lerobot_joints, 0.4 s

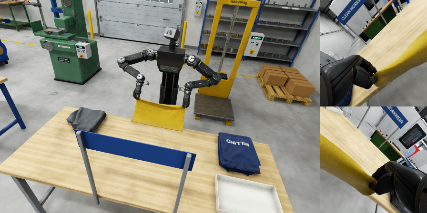R joints 61 66 -86 128 22 -65 79, 474 -221 187, 13 0 -99, 99 0 13, 1, tips 13 36 103, 17 51 105, 4 50 105, -11 45 102, -23 46 92. L joints 45 64 -68 128 22 -68 71, 473 218 187, 13 0 -99, -99 0 -13, 1, tips 11 -37 102, 18 -50 106, 4 -50 105, -10 -44 103, -23 -46 92. Torso joints 845. Base. Camera 1864 220 1155, -80 -13 -58, -21 98 7
{"right_j1.pos": 61.5, "right_j2.pos": 65.6, "right_j3.pos": -86.4, "right_j4.pos": 128.2, "right_j5.pos": 22.5, "right_j6.pos": -65.0, "right_j7.pos": 78.6, "right_grip.pos": 2, "right_thumb_x.pos": 12.8, "right_thumb_y.pos": 36.4, "right_thumb_z.pos": 102.6, "right_index_x.pos": 16.9, "right_index_y.pos": 51.0, "right_index_z.pos": 105.3, "right_middle_x.pos": 3.8, "right_middle_y.pos": 49.6, "right_middle_z.pos": 104.7, "right_ring_x.pos": -11.0, "right_ring_y.pos": 44.6, "right_ring_z.pos": 102.3, "right_little_x.pos": -23.3, "right_little_y.pos": 46.4, "right_little_z.pos": 91.5, "left_j1.pos": 45.1, "left_j2.pos": 63.8, "left_j3.pos": -67.9, "left_j4.pos": 128.4, "left_j5.pos": 21.9, "left_j6.pos": -68.0, "left_j7.pos": 71.4, "left_grip.pos": 1, "left_thumb_x.pos": 10.5, "left_thumb_y.pos": -36.9, "left_thumb_z.pos": 101.9, "left_index_x.pos": 18.3, "left_index_y.pos": -50.4, "left_index_z.pos": 105.8, "left_middle_x.pos": 3.8, "left_middle_y.pos": -49.8, "left_middle_z.pos": 105.2, "left_ring_x.pos": -10.3, "left_ring_y.pos": -43.9, "left_ring_z.pos": 102.5, "left_little_x.pos": -23.4, "left_little_y.pos": -45.7, "left_little_z.pos": 92.1, "t1.pos": 844.8, "forward.pos": 0.0, "left.pos": 0.0, "turn_left.pos": 0.0}

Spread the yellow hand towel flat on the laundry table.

{"right_j1.pos": 57.6, "right_j2.pos": 68.0, "right_j3.pos": -87.7, "right_j4.pos": 132.0, "right_j5.pos": 18.3, "right_j6.pos": -65.5, "right_j7.pos": 81.5, "right_grip.pos": 0, "right_thumb_x.pos": 14.8, "right_thumb_y.pos": 51.4, "right_thumb_z.pos": 95.5, "right_index_x.pos": 16.6, "right_index_y.pos": 38.3, "right_index_z.pos": 100.6, "right_middle_x.pos": 3.4, "right_middle_y.pos": 44.6, "right_middle_z.pos": 102.5, "right_ring_x.pos": -10.9, "right_ring_y.pos": 45.1, "right_ring_z.pos": 102.2, "right_little_x.pos": -23.2, "right_little_y.pos": 46.4, "right_little_z.pos": 91.5, "left_j1.pos": 40.7, "left_j2.pos": 66.3, "left_j3.pos": -69.2, "left_j4.pos": 132.4, "left_j5.pos": 17.6, "left_j6.pos": -68.1, "left_j7.pos": 74.9, "left_grip.pos": 0, "left_thumb_x.pos": 15.3, "left_thumb_y.pos": -51.9, "left_thumb_z.pos": 95.1, "left_index_x.pos": 16.9, "left_index_y.pos": -37.2, "left_index_z.pos": 100.7, "left_middle_x.pos": 4.1, "left_middle_y.pos": -43.5, "left_middle_z.pos": 102.2, "left_ring_x.pos": -10.3, "left_ring_y.pos": -44.7, "left_ring_z.pos": 102.5, "left_little_x.pos": -23.4, "left_little_y.pos": -45.7, "left_little_z.pos": 92.2, "t1.pos": 844.8, "forward.pos": -0.2, "left.pos": 0.1, "turn_left.pos": 0.0}
